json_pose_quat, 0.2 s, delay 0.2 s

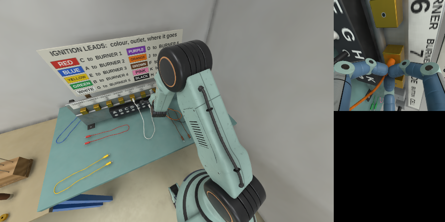R 624 35 989, 91 -18 -38, 20 -61 76, 4, tips 0 -11 132, 5 3 131, -12 6 132. Base. Camera 37 181 1547, 58 -24 -78, -38 -92 0
{"arm": {"position": [0.624, 0.035, 0.989], "rotation": [0.307, 0.769, 0.317, 0.463], "gripper": 0.004, "thumb": [0.000, -0.011, 0.132], "index": [0.005, 0.003, 0.131], "middle": [-0.012, 0.006, 0.132]}, "base": [0.000, 0.000, 0.000]}

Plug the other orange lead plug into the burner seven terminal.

{"arm": {"position": [0.623, 0.034, 0.989], "rotation": [0.307, 0.768, 0.316, 0.466], "gripper": 0.007, "thumb": [0.000, -0.013, 0.132], "index": [0.006, 0.004, 0.131], "middle": [-0.012, 0.007, 0.132]}}
